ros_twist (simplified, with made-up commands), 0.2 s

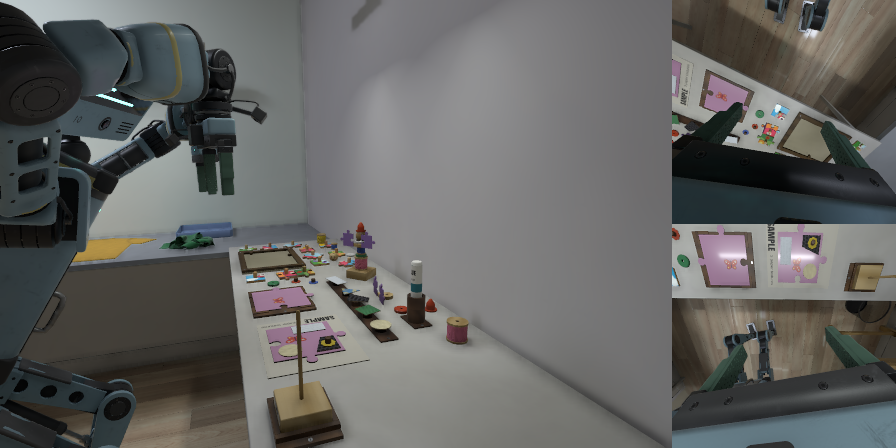R 375 -345 316, 1 0 -100, 0 -100 0, 110. L 427 9 292, 1 0 -100, 0 100 0, 110. Base. Camera 203 -1061 359, 51 85 -17, 86 -52 -2

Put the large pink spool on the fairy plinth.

right_twist: {linear: {x: 0.000, y: 0.000, z: 0.000}, angular: {x: 0.00, y: 0.00, z: 0.00}}
right_gripper: {position: 0.110}
left_twist: {linear: {x: 0.000, y: 0.000, z: 0.000}, angular: {x: 0.00, y: 0.00, z: 0.00}}
left_gripper: {position: 0.110}
cmd_vel: {linear: {x: 0.180, y: -0.069}, angular: {z: 0.00}}
